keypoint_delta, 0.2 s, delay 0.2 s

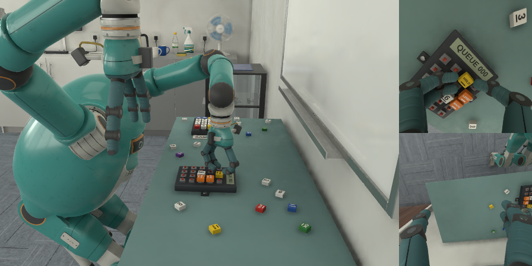R -119 195 552, 0 100 0, 12 0 99, 126, tips 0 -75 146, 12 74 147, -12 74 147. L 63 469 939, 1 100 0, 64 0 -77, 24, tips 0 22 130, 12 -19 131, -12 -20 131. Base. Camera 512, 0 35 94, 100 0 0

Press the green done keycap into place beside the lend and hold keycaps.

R500500500t500500500i500500500m500500500 L531488568519500498482501502t500507501i500492500m500493500 B500500500
